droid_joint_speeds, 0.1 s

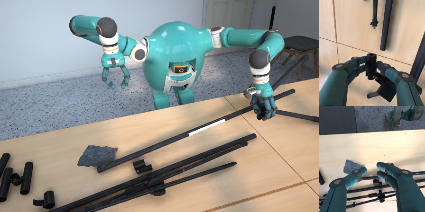R joints 32 126 15 102 -54 96 118, 421 -382 258, 0 0 -100, 0 100 0, 22, tips 0 -20 146, 12 19 146, -12 19 146. L joints 124 56 -78 81 -96 89 -119, 657 167 134, 27 12 -96, -95 -14 -28, 17, tips 0 17 145, 12 -16 146, -12 -18 146. Torso joints 328. Camera 1230 -389 697, -80 18 -58, 25 97 -6

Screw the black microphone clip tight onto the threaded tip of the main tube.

[0.06, -0.12, -0.03, -0.06, -0.04, 0.00, -0.05, 0.82, 0.000, 0.000, 0.000, 0.000, 0.000, 0.000, 0.000, 0.000, 0.000, 0.00, 0.00, 0.00, 0.00, 0.00, 0.00, 0.00, 0.98, 0.000, 0.000, 0.000, 0.000, 0.000, 0.000, 0.000, 0.000, 0.000, 0.000]
